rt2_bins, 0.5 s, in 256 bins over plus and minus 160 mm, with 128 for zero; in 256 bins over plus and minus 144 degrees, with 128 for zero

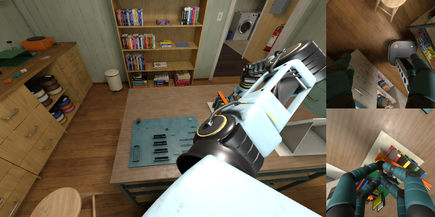R 58 -768 165, -2 -7 -100, 95 -31 0, 8, tips 18 -12 129, 19 12 129, -19 5 131, -19 -5 131. L 300 358 230, 0 0 -100, 0 -100 0, 112, tips 19 66 131, 19 -66 131, -19 -66 131, -19 66 131. Base. Head -55 44. Camera 98 -66 661, 41 -59 -69, -82 -57 0

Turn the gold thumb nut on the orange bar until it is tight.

0 127 128 128 128 128 125 255 129 131 126 128 123 124 128 124 124 128 131 123 128 128 128 128 128 128 0 128 128 128 128 128 128 128 128 128 128 128 128 128 128 128 128 128
